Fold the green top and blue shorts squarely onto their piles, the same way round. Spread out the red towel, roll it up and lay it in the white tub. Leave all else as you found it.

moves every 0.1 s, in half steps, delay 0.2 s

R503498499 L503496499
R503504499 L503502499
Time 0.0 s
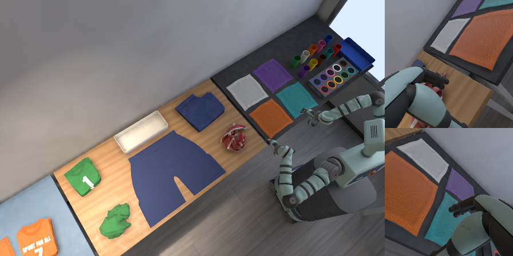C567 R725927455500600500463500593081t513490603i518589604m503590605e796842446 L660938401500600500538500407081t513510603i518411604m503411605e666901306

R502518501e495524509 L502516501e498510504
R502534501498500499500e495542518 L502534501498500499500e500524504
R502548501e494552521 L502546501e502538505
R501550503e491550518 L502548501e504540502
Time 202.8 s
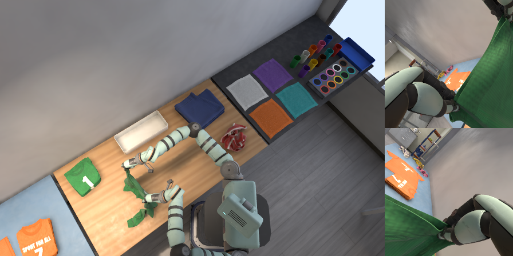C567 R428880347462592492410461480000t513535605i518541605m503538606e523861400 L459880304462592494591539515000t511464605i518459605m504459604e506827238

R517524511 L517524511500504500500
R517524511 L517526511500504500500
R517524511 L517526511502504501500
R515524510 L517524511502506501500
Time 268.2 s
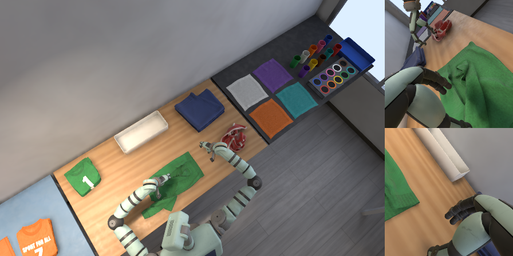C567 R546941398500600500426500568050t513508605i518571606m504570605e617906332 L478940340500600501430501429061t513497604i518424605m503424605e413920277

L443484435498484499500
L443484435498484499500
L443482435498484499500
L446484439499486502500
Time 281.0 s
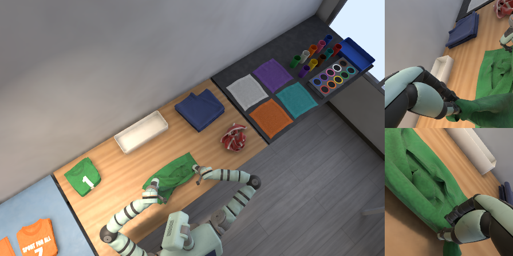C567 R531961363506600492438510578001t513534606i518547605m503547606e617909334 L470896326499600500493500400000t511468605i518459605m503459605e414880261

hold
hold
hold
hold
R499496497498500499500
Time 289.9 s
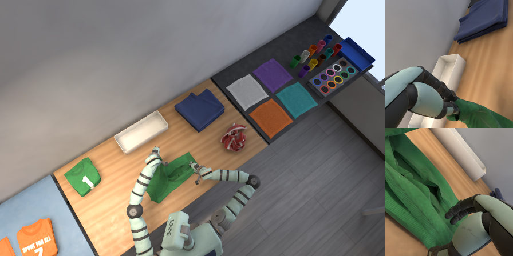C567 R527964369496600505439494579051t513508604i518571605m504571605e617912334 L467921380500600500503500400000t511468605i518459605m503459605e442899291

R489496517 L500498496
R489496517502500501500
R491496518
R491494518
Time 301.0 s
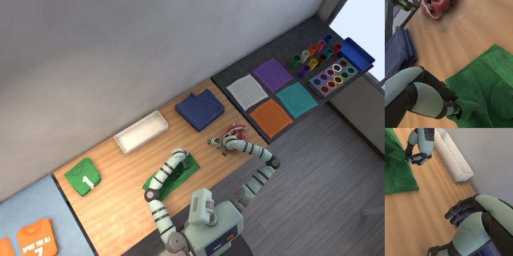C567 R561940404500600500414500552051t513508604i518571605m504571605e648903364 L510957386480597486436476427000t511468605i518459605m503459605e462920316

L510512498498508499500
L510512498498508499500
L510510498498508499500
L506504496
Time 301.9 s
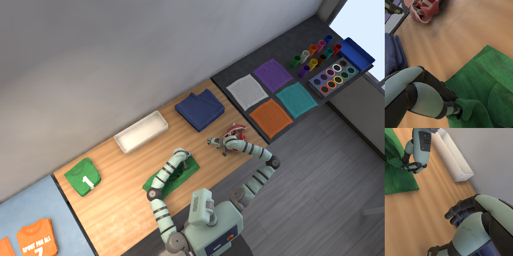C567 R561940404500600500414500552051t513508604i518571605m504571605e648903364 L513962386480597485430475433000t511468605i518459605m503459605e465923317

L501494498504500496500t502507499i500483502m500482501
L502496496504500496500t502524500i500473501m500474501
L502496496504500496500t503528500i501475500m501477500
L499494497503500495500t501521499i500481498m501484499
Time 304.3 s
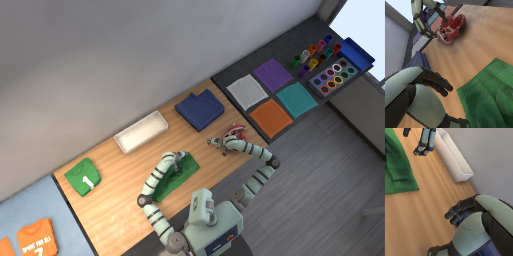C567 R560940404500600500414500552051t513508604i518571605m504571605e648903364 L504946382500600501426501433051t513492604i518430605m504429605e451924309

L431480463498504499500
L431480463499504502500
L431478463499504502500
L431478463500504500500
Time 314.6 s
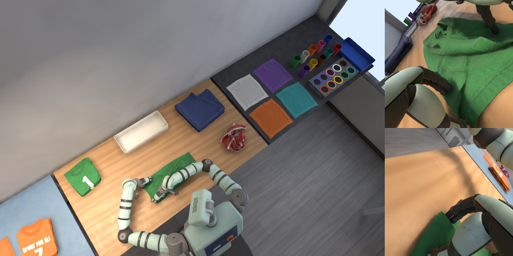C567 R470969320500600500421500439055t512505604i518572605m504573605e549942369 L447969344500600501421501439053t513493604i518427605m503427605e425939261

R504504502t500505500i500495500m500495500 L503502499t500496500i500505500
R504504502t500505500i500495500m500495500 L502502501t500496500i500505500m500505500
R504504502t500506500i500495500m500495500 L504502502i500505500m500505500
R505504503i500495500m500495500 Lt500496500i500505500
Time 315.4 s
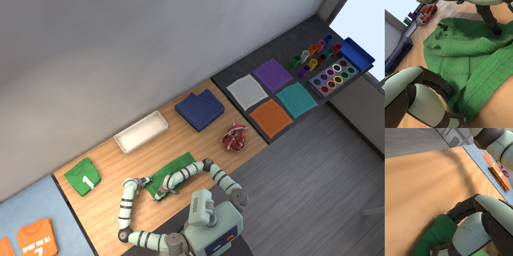C567 R471969321500600500421500439038t512510604i518560605m504561605e550942370 L448969345500600501421501439035t513483604i518435605m503435605e425939262

R504506502t501506500i500495500m500494500 Lt500497500i500506500m500504500
R504506502i500495500m500494500 L502502501t500497500i500506500m500504501
R503504504i500495500m500494500 Lt500496500i500506500m500504501
R503504504t501506501i500494500m500494500 L502504501i500507499m500505500
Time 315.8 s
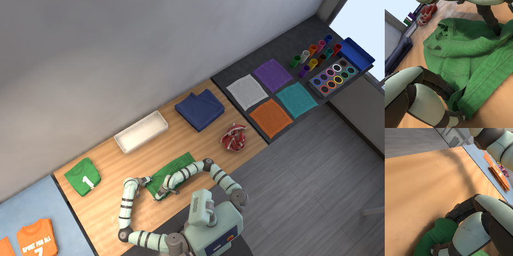C567 R472969321500600500421500439030t512512604i518554605m504555606e551943370 L449969346500600501421501439029t513481604i518439606m503439605e425939262

R504506502i500494500m500494500 L502502501t499496500i500507500m500505500
R504506502t500506500i500494500m500494499 Lt499496500i500507500m500505500
R504506502t500508499i500494499m500493499 L502502501t500496500i500506500m500505500
R504504502t500509499i500493498m500493499 Lt500495500i500508499m500505500
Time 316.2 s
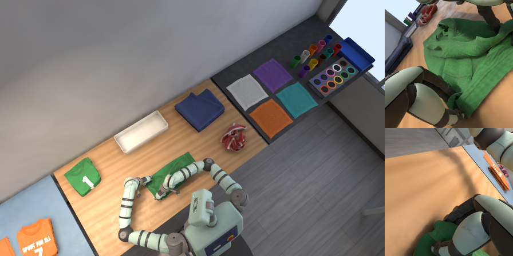C567 R472969322500600500421500439020t512515605i518547606m504549606e551943371 L450969346500600501421501439021t513478605i518445606m503444605e426939263

R504504502t500503500 L502502501t500495500i500509499m500506500
Rm500494499 Lt500495500i500508499m500506500
R502506501 Lt500494500i500508499m500506500
Lt500493499i500503499m500506499
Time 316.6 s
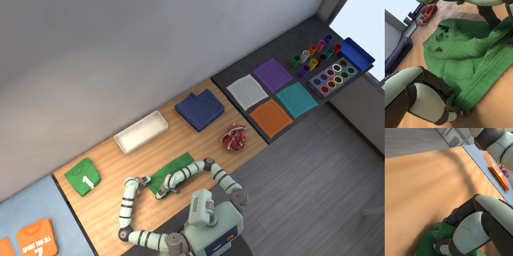C567 R473969322500600500421500439010t512519605i518541605m504542606e552943371 L450969347500600500421500439012t513474605i518450606m503449606e426939263

Rt501501500 L500502500t500492499m500507499
R502504501 Lt500497499m500505499
Rt501512498i499498499m500497498 Lt501482493i498513495m501506497
Rt503526492i498490495m501492495 Lt503469485i497522490m501510494
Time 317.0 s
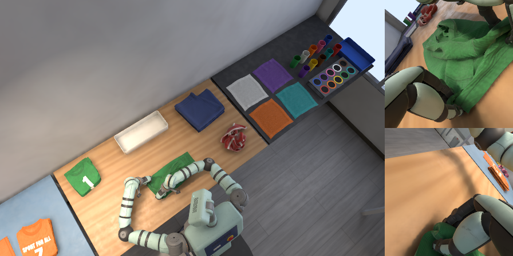C567 R473969322500600500421500439008t512519605i518540604m503540606e552943371 L450969347500600501421500439006t513472606i518453606m503453606e426939263

Rt505538484i498482489m501488492 Lt505461478i497527486m501513492
Rt505537482i497481488m502487492 L501500498
Ri496481489 Lt504462478
Ri497480488
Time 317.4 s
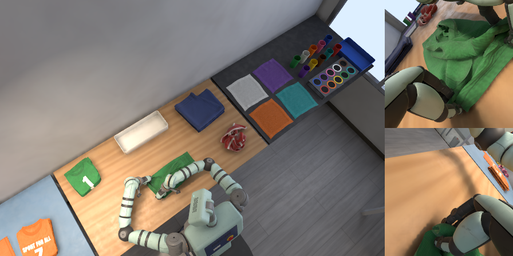C567 R473969322500600500421500439002t512524604i518538604m503539605e552943371 L450969347500600500421500439002t514470605i518456606m504456605e426939263

R504492502t505536482i497479488 L502488501
R507474504t505537482i497479487 L505472503
R511462505 L509462505i497526485
R513458505t506538481i497478486 L512456504
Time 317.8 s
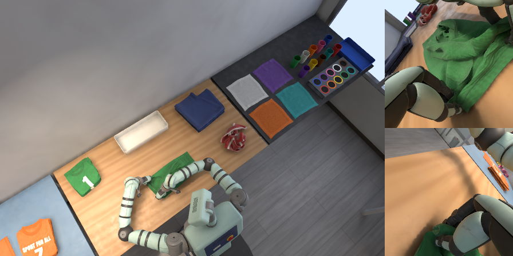C567 R473968322500600500421500439002t512525604i517538604m503539605e552942371 L450968347500600500421500439002t514470605i518456606m504456605e425939264

R512460506 L515458505
R515466510 L515464510
R516470513 L516468513
R516470513 L518468513
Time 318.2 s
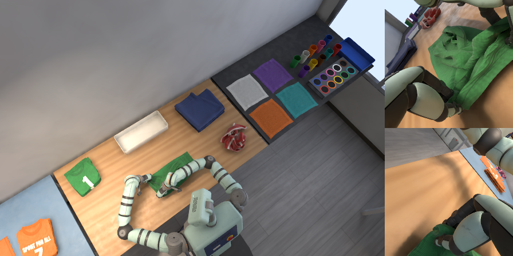C567 R475960324500600500421500439002t512525604i517538604m503540606e553937374 L452960348500600500421500439002t514470605i518456606m504456605e425934266

R516470513 L517468511
R516472513 L517468511
R516472513 L519466512
R517470511 L519468512
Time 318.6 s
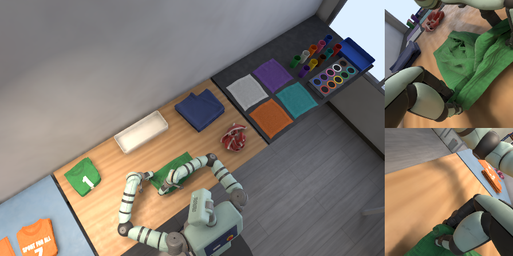C567 R478953327500600500421499439002t512525604i517538604m503540606e556932377 L455952351500600500421500439002t514470605i518456606m504456605e426930271

R517470511 L516468513
R516472513 L516466513
R517476515 L521472513
R521480515 L525478517
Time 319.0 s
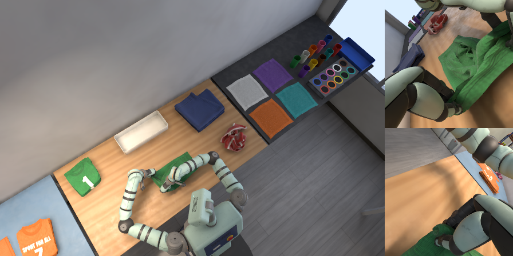C567 R481948329500600500421499439002t512525604i517538604m503540606e558929378 L458946354500600500421500439002t514470605i518456606m504456605e427927274

R525484517 L526482520
R525486517 L529484519
R523486516 L529482519
R523486516501498498500 L527482518
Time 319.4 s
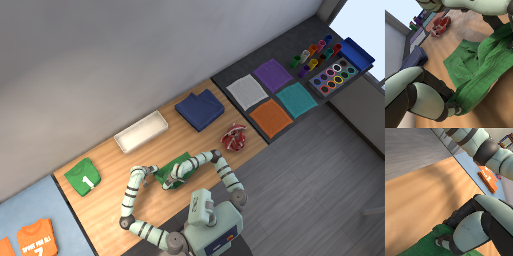C567 R485944333499600500421499439002t512525604i517538604m503540606e562926381 L463942358500600500421500439002t514470605i518456606m504456604e429924279

R524486519 L527482518
R523486516500500500500 L527482518
R523486516 L527482518
R522486518 L529482519
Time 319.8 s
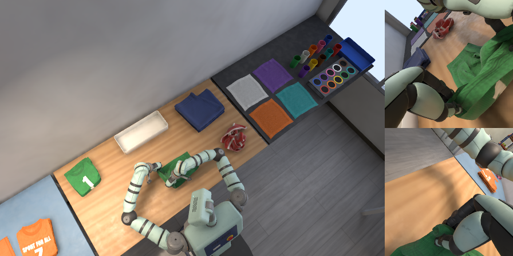C567 R490942337500600500422500438002t512525604i517538604m503540606e567925383 L469938362500600500421500439002t514470605i518456606m504456604e432922285

R523484516 L527482518
R523486516 L527482518
R517490511 L519488512
hold
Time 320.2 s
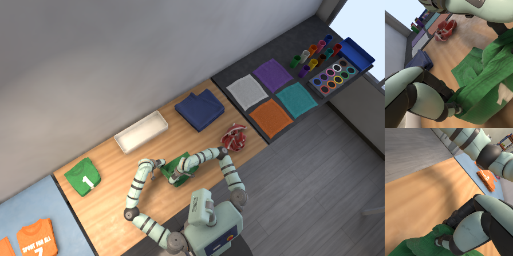C567 R495939341500600500421500438002t512525604i517538604m503540606e572923385 L474935367500600500421500439002t514470605i518456606m504456604e435919290

L501496498
hold
hold
L503498499
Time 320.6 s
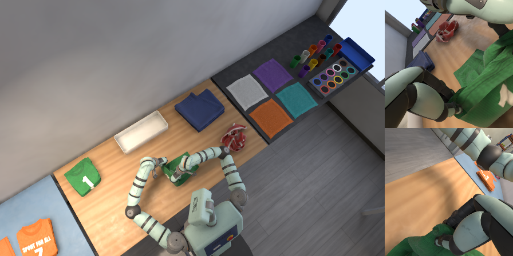C567 R497938343500600500421500438002t512525604i517538604m503540606e575923385 L476934368500600500421500439002t514470605i518456606m504456604e436919293

hold
hold
L501498498
hold
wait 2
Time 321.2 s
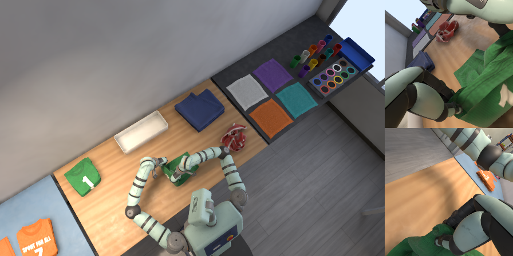C567 R497938343500600500421500438002t512525604i517538604m503540606e574923385 L476934368500600500421500439002t514470605i518456606m504456604e436919293

hold
R512500504499500502500e508520502 L512502506499500502500
R520504510497500505500e521528506 L522506514496500503500
R523506516497500505500 L527508518496502503500
R522506518497500505500 L529508519498502504500
R521504515497500505500 L528506516498500504500
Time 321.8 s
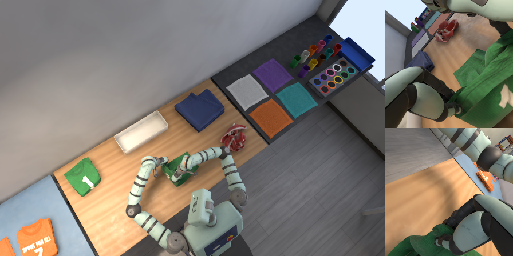C567 R498939344498600499421498438002t512525604i517538604m503540606e577926386 L478935370499600499421498439002t514470605i518456606m504456604e438919295

R521504513496500504500 L526506515498500504500
R521506513496500504500 L525506517498500504500
R521506515496500504500 L525508517498500504500
R521504515497500505500 L525508517498500504500
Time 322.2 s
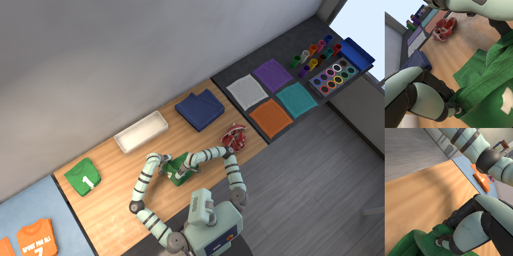C567 R503940348494600496422493438002t512525604i517538604m503540606e584929387 L484937374496600497420495440002t514470605i518456606m504456604e442918300

R521504513497500505500 L526508515498500504500
R521506513496502504500 L526506515498500504500
R520506514496500504500 L524508514498500504500
R520510514497500505500m502486491 L521512515498500504500
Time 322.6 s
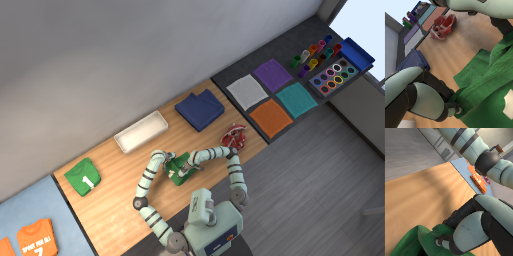C567 R507942351490599493422488439002t512525604i517538604m503540606e591933388 L489940379494600495420492440002t514470605i518456606m504456604e447918305

R519514512497500505500 L521516513498500504500
R519514512496500504500 L521518513498500504500
R518514513496500504500 L519516512498500504500
R518516513497500505500 L519516512498500504500
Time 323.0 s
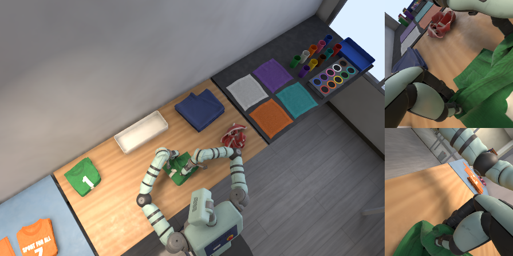C567 R511945354486599490422483439002t512525604i517538604m503540606e598938387 L494943382491599493421489440002t514470605i518456606m504456604e452918309

R517514511497500505500 L519518512500500504500
R517514511496500504500 L519518512498500504500
R519514512496500504500 L519516512498500504500
R519516512498500504500 L519516512498500504500
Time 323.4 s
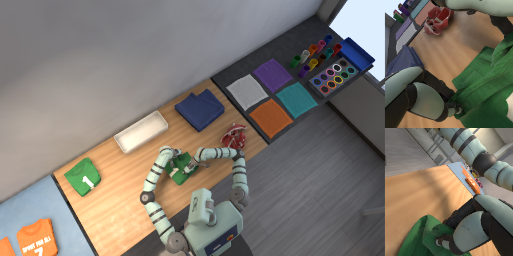C567 R515949358482597487423478440002t512525604i517538604m503540606e604943386 L498948386488599491421485440001t514469605i518456606m504456604e457920312

R518516513498500504500 L519518512498500504500
R516516513497500505500 L519518512498500504500
R515514510497500505500 L517516511498500504500
R511506505 L511508505
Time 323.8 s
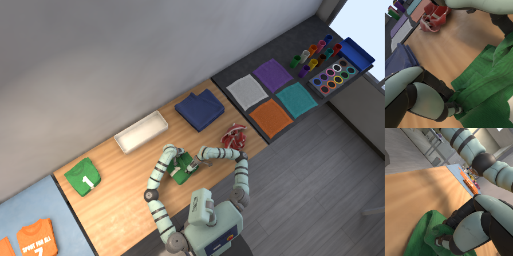C567 R519953361479596485424474441002t512525604i517538604m503540606e610947384 L502952389486598489421482441001t514469605i518456606m504456604e462921316

hold
R499498497500500500500
hold
R499496497
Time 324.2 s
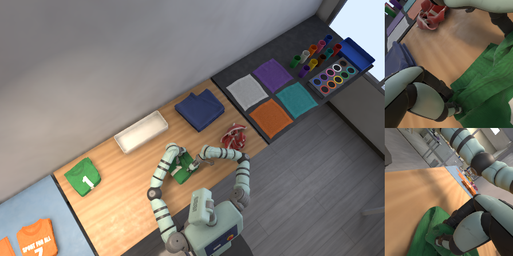C567 R521955363476596483425471441002t512525604i517538604m503540606e614949382 L505955391484598488422480441001t514469605i518456606m504456604e466921318

hold
L498496495
hold
hold
hold
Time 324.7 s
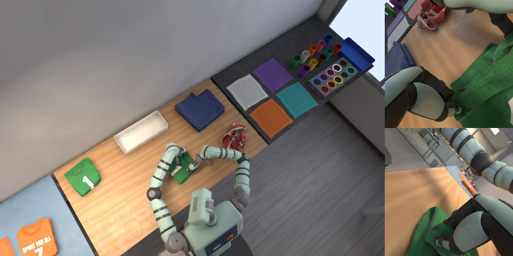C567 R521955363476596483425471441002t512525604i517538604m503540606e614949382 L505955391484598488422480441001t514469605i518456606m504456604e466921318

R503500499504500493500 L501500498504500496500
R504504500510500485500 L503504499508498488500
R504504502513500482500 L504506500510498485500
R505504503513500482500 L504506500512500486500
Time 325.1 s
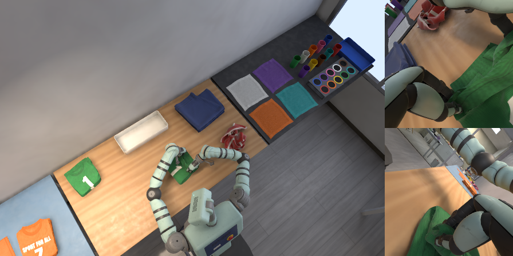C567 R522956363480597485424475441002t512525604i517538604m503540606e613947383 L505955391487599490421483440001t514469605i518456606m504456604e464923317

R506506501513500482500 L504508502512500486500
R506504501511500483500 L505506503509500487500
R504500502507500490500 L503502499506500492500
R501498498
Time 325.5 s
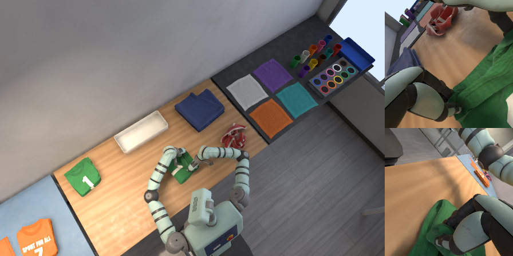C567 R523958364491599494422489439002t512525604i517538604m503540606e611942385 L506957392496600497421496439001t514469605i518456606m504456604e461928315

hold
hold
hold
hold
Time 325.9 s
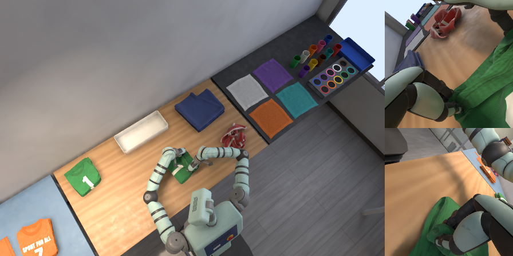C567 R523958365496600497421495439002t512525604i517538604m503540606e610940385 L507958392500600500421500439001t514469605i518456606m504456604e460930314

hold
R497496496
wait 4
R503498499502500496500t505533485i498483490m502491494 L501498498501500498500t503469483i498521489m500507496
R504498500503500495500t502514496i500503500m500508500 L503496499502500496500t500491496i500501498m500493500
R504496500505500494500t501490501i501526503m499525501 L503496499504500497500t499516500i500484500m500478501
